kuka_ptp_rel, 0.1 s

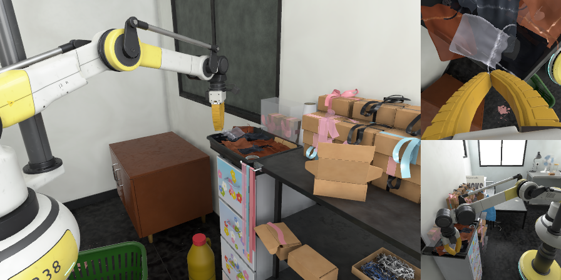R joints -70 75 103 0 90 69, 302 750 259, 0 0 -100, 3 -100 0, 0. Torso joints 129. Camera 592 -315 606, -28 90 -33, 96 28 -5

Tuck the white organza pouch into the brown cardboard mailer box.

; hold
